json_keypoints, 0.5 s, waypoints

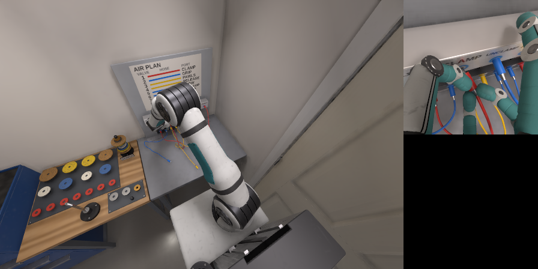R 759 59 196, 68 -35 -64, -72 -46 -52, 11, tips 0 -11 129, 89 -29 145, 10 11 131, -10 11 131, -89 -29 145. Base. Camera 12 153 880, 57 -29 -77, -45 -89 0
{"arm": {"points": [676.8, 101.5, 273.1, 770.2, 66.3, 204.5, 747.5, 51.8, 188.3], "thumb": [0.0, -11.3, 128.9], "index": [89.0, -28.7, 145.1], "middle": [10.2, 10.8, 131.2], "ring": [-10.2, 11.0, 131.1], "little": [-89.2, -29.5, 145.0]}, "base": [0.0, 0.0, 0.000]}

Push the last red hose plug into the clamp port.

{"arm": {"points": [681.5, 110.9, 278.3, 770.8, 73.1, 206.9, 756.4, 63.9, 196.5], "thumb": [0.0, -10.2, 128.9], "index": [88.9, -28.6, 145.2], "middle": [6.1, 8.2, 129.3], "ring": [-6.8, 9.9, 129.3], "little": [-89.8, -29.3, 144.9]}, "base": [0.1, 0.0, 0.000]}
